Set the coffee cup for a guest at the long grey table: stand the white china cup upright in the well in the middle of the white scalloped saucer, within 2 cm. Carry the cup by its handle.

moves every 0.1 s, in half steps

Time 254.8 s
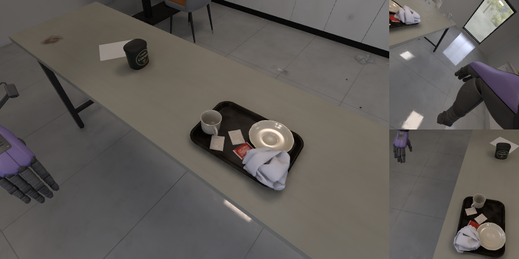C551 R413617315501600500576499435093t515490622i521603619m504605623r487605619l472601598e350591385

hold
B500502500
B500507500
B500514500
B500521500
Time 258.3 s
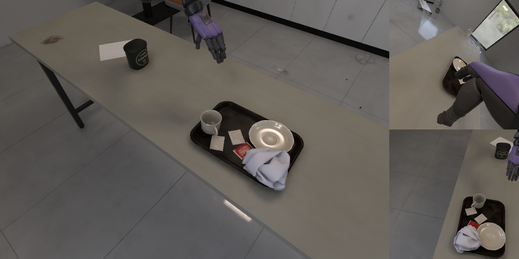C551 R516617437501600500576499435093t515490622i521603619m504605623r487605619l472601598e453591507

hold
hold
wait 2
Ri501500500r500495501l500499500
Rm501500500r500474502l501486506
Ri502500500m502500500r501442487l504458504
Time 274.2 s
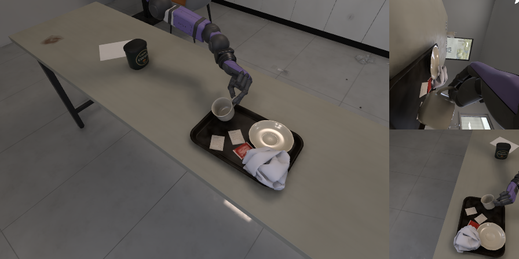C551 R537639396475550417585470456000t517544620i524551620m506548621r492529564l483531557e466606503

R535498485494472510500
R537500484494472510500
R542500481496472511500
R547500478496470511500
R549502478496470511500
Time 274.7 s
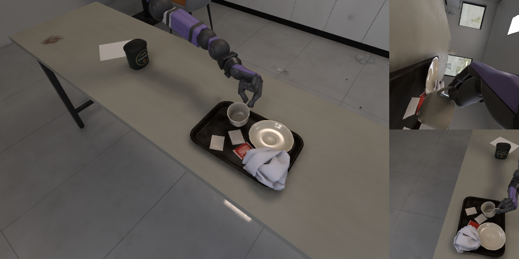C551 R548638391493544411596478481000t517544620i524551620m506548621r492529564l483531557e468605499

R551502477496472511500
R553502476496472511500
R551502477496472511500
R548504476496474509500
R546508477496476509500
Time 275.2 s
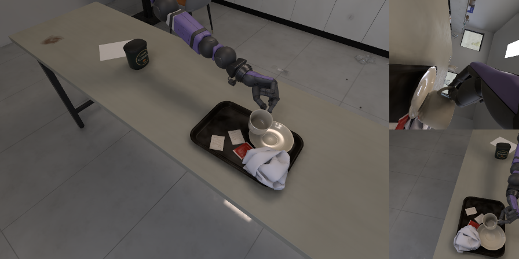C551 R563639384511541409599488507000t517544620i524551620m506548621r492529564l483531557e475601487

R541516479498484505500
R535522485499492503500
R527524491
R517518494500498500500
R507508496
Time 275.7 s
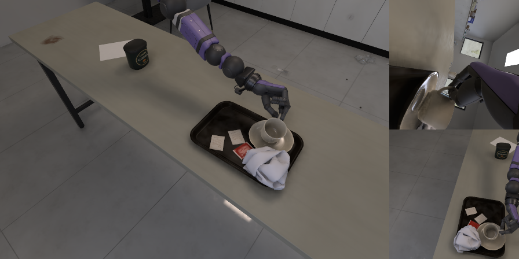C551 R572644380518540410598491515000t517544620i524551620m506548621r492529564l483531557e482595477

hold
R500500500
Rt502520490
hold
R502500499499500503500
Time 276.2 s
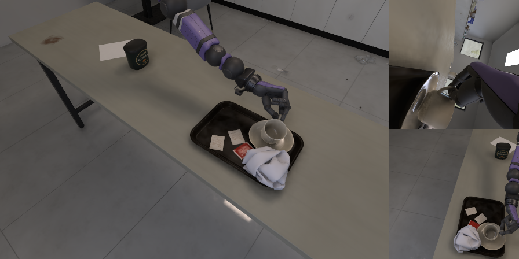C551 R572645380518540410598491515000t517545620i524551620m506548621r492529564l483531557e482594477

R504502498497500504500
R504504496496498504500
R504506496495498507500
R504508494495500507500
R505510497496500504500
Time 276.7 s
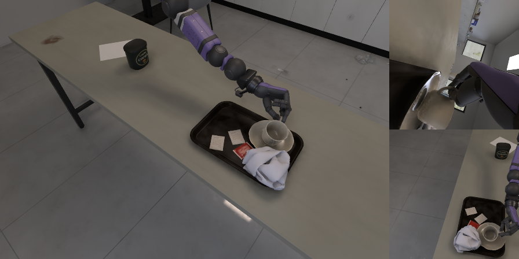C551 R573646379517537409599496516000t517545620i524551620m506548621r492529564l483531557e485593475

R502512499
R498514505
R496512509
R495512512
R496512511
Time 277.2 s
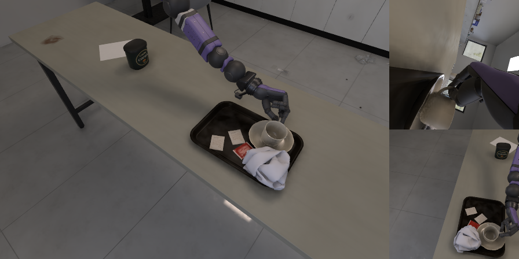C551 R572649380516537408599497516000t517545620i524551620m506548621r492529564l483531557e485592475

R496510511t500513494i497491496m499495497
hold
R499502503
Rt501513494i498491497
hold
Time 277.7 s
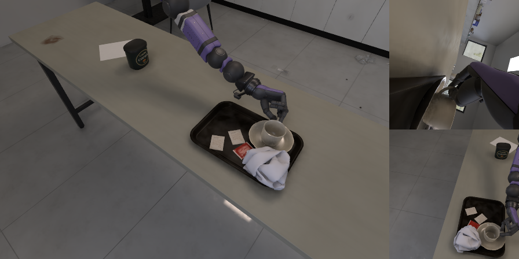C551 R572651382516537408599497516000t516545620i524552620m505547621r492529564l483531557e485593476

Rt500509496i498494498m500499499r499500501l500500502
Rt500503499i499498499m500502500r500500502
R501500502t499500500i499501500m500502500
R500502504t500498500i500502500m500503500
R498502505m500503500r500500502l500500502
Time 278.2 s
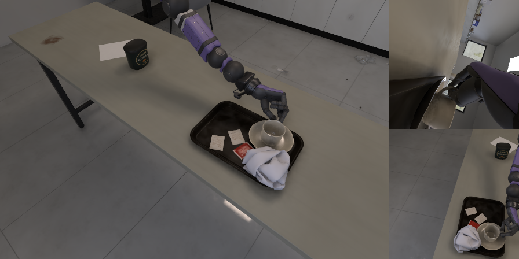C551 R572651382516537408599497516000t516544620i524554621m505550621r492529566l483531558e484593476

R498502505t499496501i500502501m500504501
R500502504t499491501i500506502m500509501r500500503l500500503
R501500506t499484501i500510502m500513501r499501504l500500505
R499500507t499492501i500504501m501506501r499501506l500501505
R497500508t500491501i500509501m501509501r499502506l500501507
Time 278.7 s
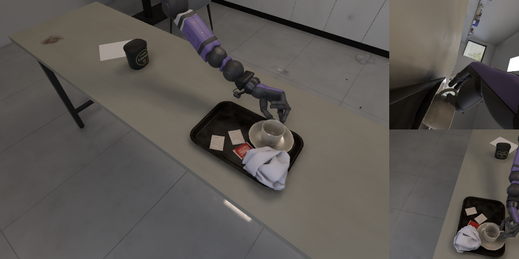C551 R572651384516537408599497516016t515531622i524562623m506562622r492530572l482531564e484594478

R496500506t500497500i500504500m501504500r500501503
R497498508t500494500i500510500m500508500r500501503l500500504
R498500510t500499500i499502500m500502500
R501498511t500494500i499506500m500507500l500501502
R501496511t500497500i500502500m500504500l500501502
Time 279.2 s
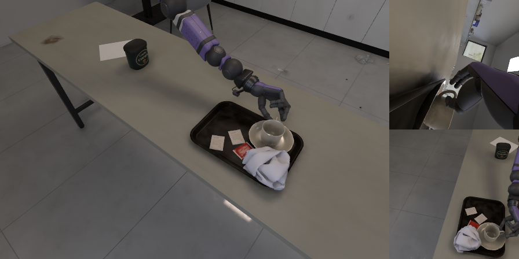C551 R571651386516537408599497516030t515525622i523571623m506570623r492531578l482532569e482596481

R502494513t500493500i500506500m500507500
R502494517t500497500i500502500m500502500
R503490519t500493500i500506500m500506500l500500501
R504488521t500497500i500503500m500502500
R505488524t500493500i500507500m500506500
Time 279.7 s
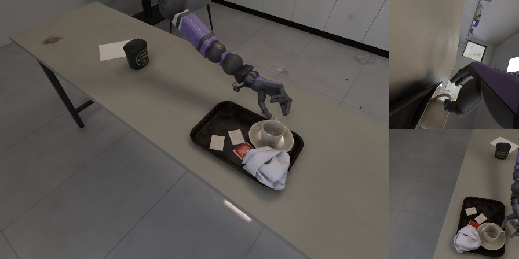C551 R572648391516537408599497516046t515517622i524578623m506578623r492531578l482532570e480599485

R505486529t500497500i500503500m500503500
R505482536t500490500i500510499m500511500
R503476541498500501500t500488500i500511499m500512500
R497468551t500490500
R488462557
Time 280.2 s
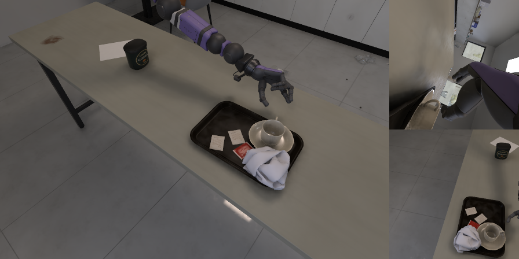C551 R573642401516536408599497517072t515504622i524591622m506591623r492531578l482532570e475603494

R483464555
R487466545
R489474532
R492484524
R496492511
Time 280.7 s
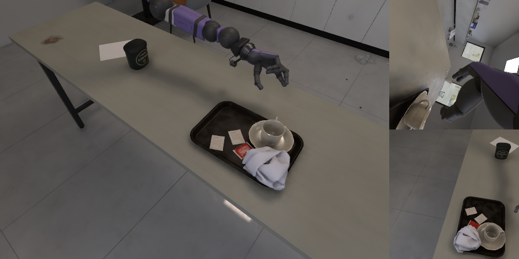C551 R569635412516537408599497516074t515503622i524592622m506592623r492531578l482532570e467606503

hold
hold
R500500500
hold
hold
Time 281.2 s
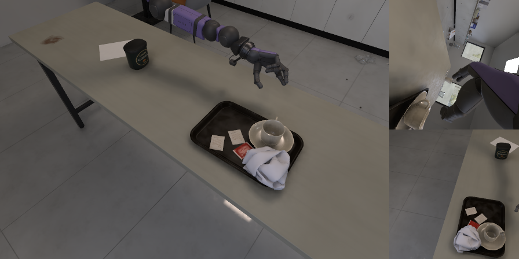C551 R569634413516536408599497516074t515503622i524592622m506592623r492531578l482532570e467606503

hold
hold
hold
hold
hold
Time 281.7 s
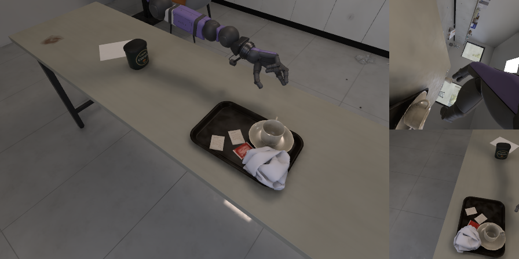C551 R569634413516536408599497516074t515503622i524592622m506592623r492531578l482532570e467606503

done
